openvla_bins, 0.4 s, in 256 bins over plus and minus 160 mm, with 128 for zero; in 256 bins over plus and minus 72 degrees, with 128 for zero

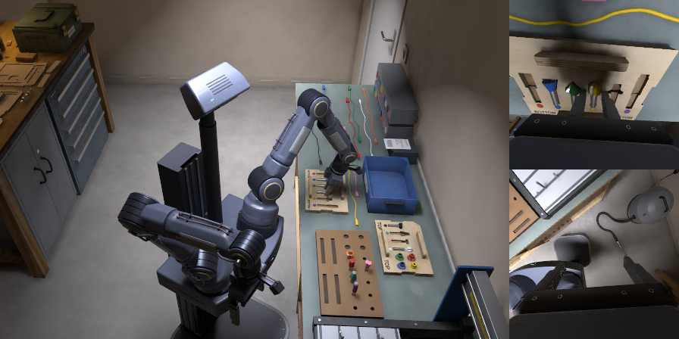R -16 350 1219, 0 75 66, -52 56 -64, 110. L 312 90 2008, -26 71 66, -10 66 -75, 28. Base. Camera 1426, 0 -75 -66

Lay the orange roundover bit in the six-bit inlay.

128 128 128 128 128 128 255 128 124 124 128 128 128 65 128 128 128
